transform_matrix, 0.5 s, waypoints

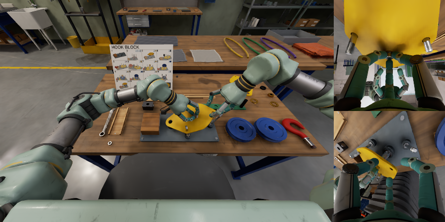R 439 -218 972, 4 37 -93, -86 -45 -22, 57, tips 0 -36 147, 32 19 147, -32 19 146. L 436 -128 943, 2 -72 -69, 88 35 -33, 13, tips 0 15 147, 13 -7 147, -13 -7 146. Base. Head 0 50. Camera 103 -1 1366, 64 0 -77, 0 -100 0
right matrix: 0.501 -0.864 0.043 0.439 -0.813 -0.453 0.366 -0.218 -0.297 -0.218 -0.930 0.972; gripper: 0.057; thumb: 0.000 -0.036 0.147; index: 0.032 0.019 0.147; middle: -0.032 0.019 0.146
left matrix: -0.477 0.879 0.024 0.436 0.603 0.347 -0.719 -0.128 -0.640 -0.328 -0.695 0.943; gripper: 0.013; thumb: 0.000 0.015 0.147; index: 0.013 -0.007 0.147; middle: -0.013 -0.007 0.146
base: 0.000 0.000 0.000
head: 0.002 0.871

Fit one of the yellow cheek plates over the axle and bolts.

right matrix: 0.493 -0.870 -0.019 0.444 -0.771 -0.447 0.453 -0.255 -0.403 -0.209 -0.891 0.974; gripper: 0.027; thumb: 0.000 -0.020 0.147; index: 0.018 0.010 0.147; middle: -0.018 0.011 0.146
left matrix: -0.477 0.879 0.024 0.436 0.602 0.347 -0.719 -0.129 -0.640 -0.328 -0.694 0.942; index: 0.011 -0.007 0.146; middle: -0.012 -0.007 0.147
